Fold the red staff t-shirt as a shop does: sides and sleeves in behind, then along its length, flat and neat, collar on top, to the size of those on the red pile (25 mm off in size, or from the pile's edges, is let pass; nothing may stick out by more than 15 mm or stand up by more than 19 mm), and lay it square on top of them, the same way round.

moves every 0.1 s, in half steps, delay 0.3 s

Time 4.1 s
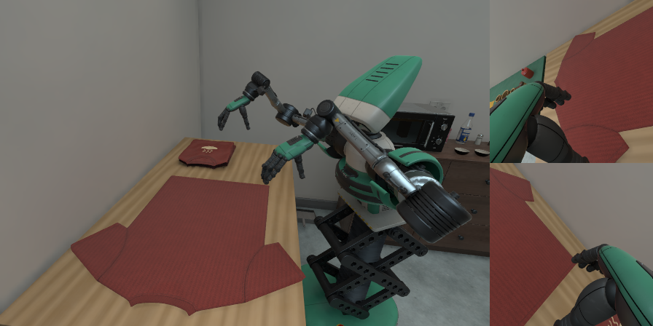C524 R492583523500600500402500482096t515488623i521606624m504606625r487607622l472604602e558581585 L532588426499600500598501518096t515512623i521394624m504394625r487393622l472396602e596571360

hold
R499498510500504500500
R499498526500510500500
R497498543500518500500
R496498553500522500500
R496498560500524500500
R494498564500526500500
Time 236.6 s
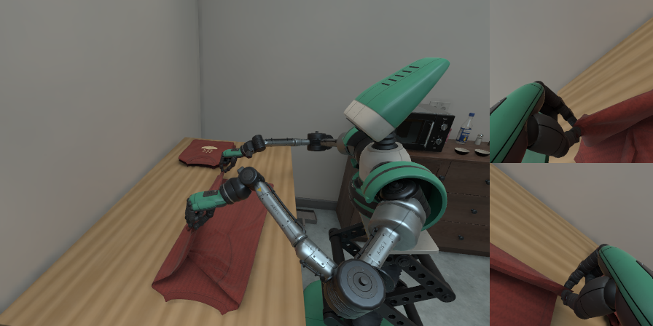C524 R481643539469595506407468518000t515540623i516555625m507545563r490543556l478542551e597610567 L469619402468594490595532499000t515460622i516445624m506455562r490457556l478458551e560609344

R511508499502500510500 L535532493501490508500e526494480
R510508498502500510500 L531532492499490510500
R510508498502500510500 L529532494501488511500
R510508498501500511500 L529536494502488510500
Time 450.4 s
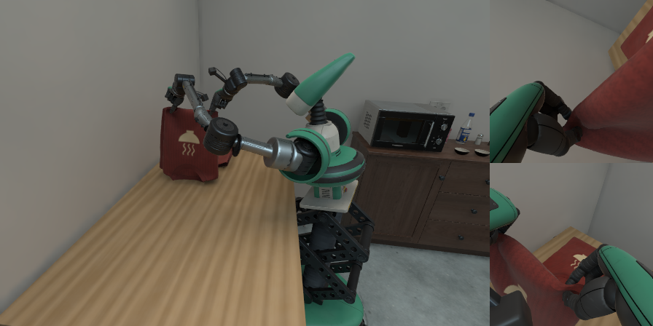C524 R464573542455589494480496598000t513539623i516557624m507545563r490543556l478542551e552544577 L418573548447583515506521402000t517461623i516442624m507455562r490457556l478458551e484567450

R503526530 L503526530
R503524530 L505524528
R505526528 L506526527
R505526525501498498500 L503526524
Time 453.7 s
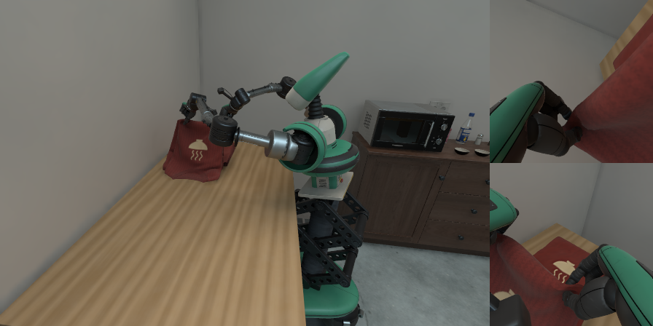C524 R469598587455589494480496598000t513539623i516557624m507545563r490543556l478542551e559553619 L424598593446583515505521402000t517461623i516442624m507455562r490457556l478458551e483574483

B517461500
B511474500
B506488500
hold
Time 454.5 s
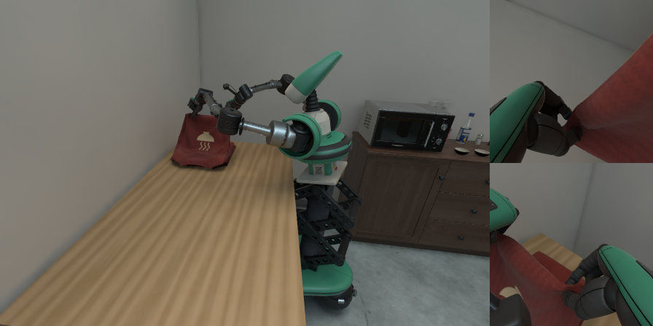C524 R473598616455589494480497598000t513539623i516557624m507545563r490543556l478542551e563553651 L427598621446583515505521402000t517461623i516442624m507455562r490457556l478458551e487573515

hold
hold
hold
hold
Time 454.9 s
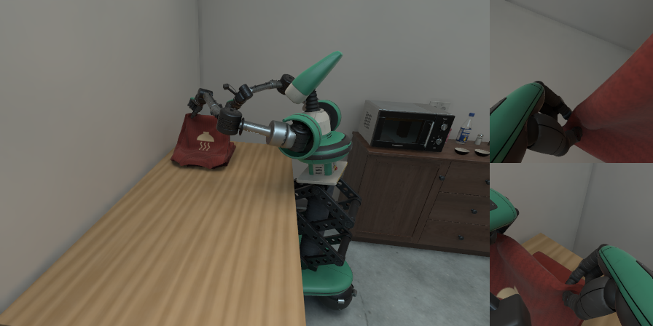C524 R473598616455589494480497598000t513539623i516557624m507545563r490543556l478542551e563553651 L427598622446583515505521402000t517461623i516442624m507455562r490457556l478458551e487573515

hold
hold
hold
R500498497 L500498497
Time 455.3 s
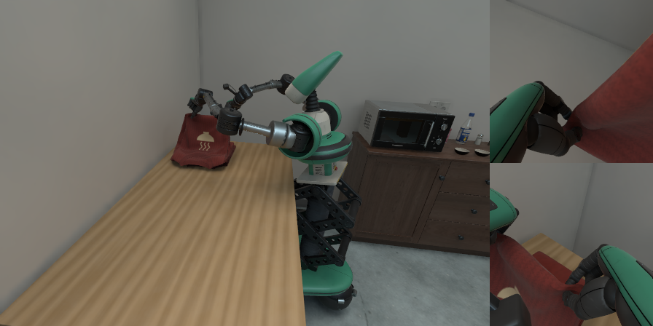C524 R473598616455589494480496598000t513539623i516557624m507545563r490543556l478542551e563553651 L427598621446583515505521402000t517461623i516442624m507455562r490457556l478458551e487573515

R498500493 L497498492 B500499498
R493500486500498500500 L495500482500498500500 B500498494
R490498481500496500500 L491500474500496500500 B500498490
R488498474500494500500 L486498464500494500500 B500498487
R483498464500492500500 L481498454500492500500 B500497484
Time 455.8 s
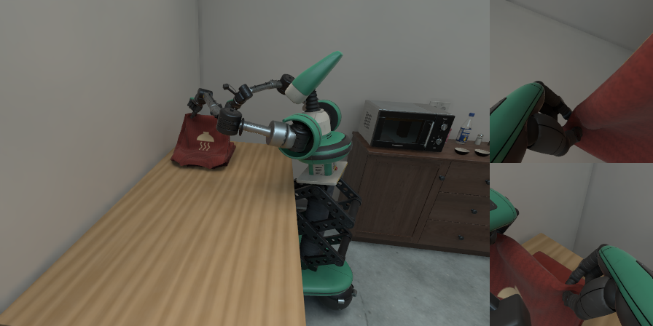C524 R473598616455589494481496598000t513539623i516557624m507545563r490543556l478542551e563553650 L427598621446583515505521402000t517461623i516442624m507455562r490457556l478458551e487574514

R480500459500492500500 L478498446500492500500 B500497482
R480500456500492500500 L479498445500492500500 B499497479
R477498453500490500500e481498467 L477500438500492500500e505500454 B499496478
R477496451500490503500 L476500434500490500500 B499495477
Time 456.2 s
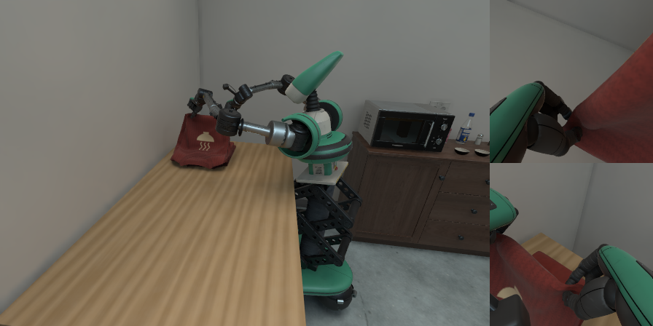C524 R473598616455589494480496598000t513539623i516557624m507545563r490543556l478542551e564553649 L427598621446583515505521402000t517461623i516442624m507455562r490457556l478458551e486574514

R477496451500490503500 L476496434500490500500 B500496477
R477500451500490500500 L476498436498490499500 B500496476
R476500452500492500500 L476500439498492499500 B500496478
R480500456500492500500 L476500445500492500500 B500496480
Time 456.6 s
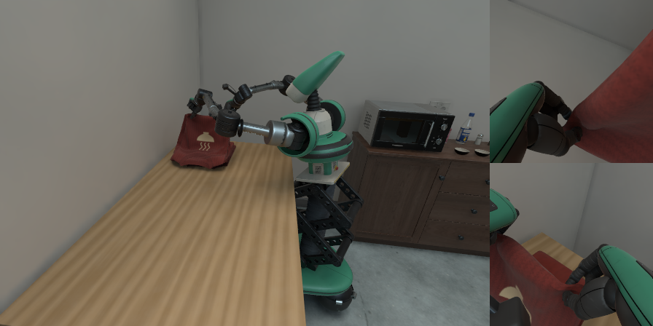C524 R472598615455589494480496598000t513539623i516557624m507545563r490543556l478542551e566553646 L427598620446583515505521402000t517461623i516442624m507455562r490457556l478458551e485575513

R483498461499492502500 L481498452500492500500 B499497482
R486498467499494502500 L484498457500494500500 B499497484
R488500474500496500500e492498479 L488498465500496500500 B500498487
R492498479500496500500 L491498474499496502500e505494483 B500499491
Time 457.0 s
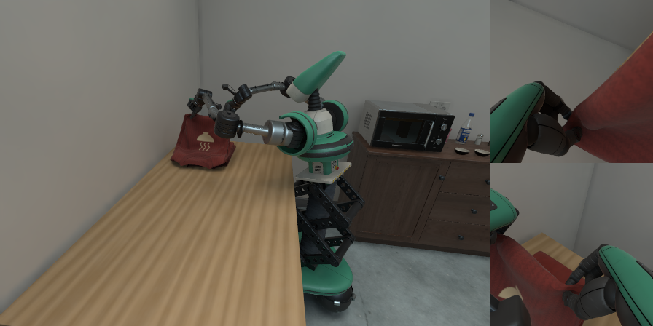C524 R472598615455589494480496598000t513539623i516557624m507545563r490543556l478542551e568555644 L426598620446583515505521402000t517461623i516442624m507455562r490457556l478458551e484576513

R492500491 L493500486 B500499494
hold
R503498500
hold
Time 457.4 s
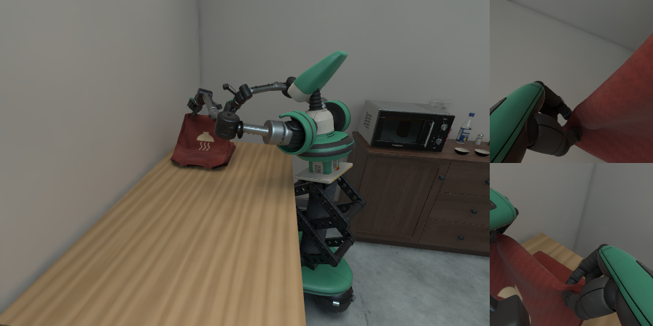C524 R472598615455589494480497598000t513539623i516557624m507545563r490543556l478542551e570555642 L427598620446583515505521402000t517461623i516442624m507455562r490457556l478458551e484577513

hold
hold
hold
hold
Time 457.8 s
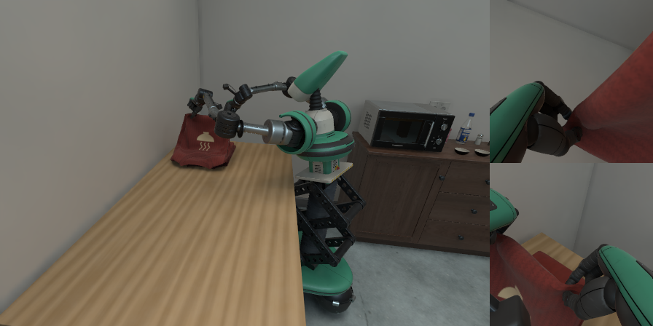C524 R472598615455589494480497598000t513539623i516557624m507545563r490543556l478542551e570555642 L427598621446583515505521402000t517461623i516442624m507455562r490457556l478458551e485576514

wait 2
R502504507 L502502507
R502508513e501512514 L502508513
R503510518e501518520 L503512518497500500500
R504512520e500520521 L503512521
R504512522500502500500e502522523 L504512522
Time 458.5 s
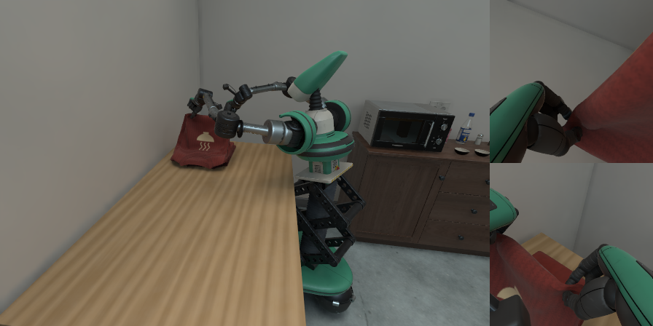C524 R473599616455589494480497598000t513539623i516557624m507545563r490543556l478542551e570555642 L427599621446583515505521402000t517461623i516442624m507455562r490457556l478458551e484576514

R504514522e502524523 L504514522499502502500
R505520525e500528524 L506520524
R503518527 L503516527
R505520528500502500500 L503518527499500502500
